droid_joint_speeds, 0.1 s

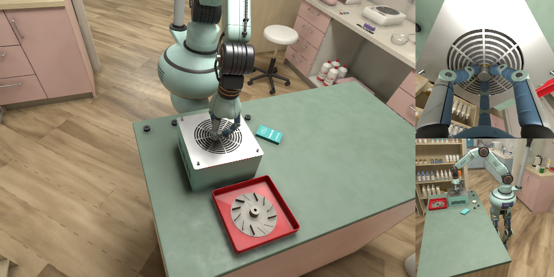R joints 104 39 89 1 53 -26, -153 -539 1004, -5 2 -100, 19 -98 -3, 25, tips 0 -21 147, 16 9 146, -19 11 147. Torso joints 318. Base. Camera -414 -1019 1560, 29 61 -74, 93 -35 7

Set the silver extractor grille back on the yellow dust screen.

[0.00, 0.00, 0.00, 0.00, 0.00, 0.00, 0.74, 0.000, 0.000, 0.000, 0.000, 0.000, 0.000, 0.013, -0.004, -0.001, 0.000, 0.000, 0.000, 0.00]
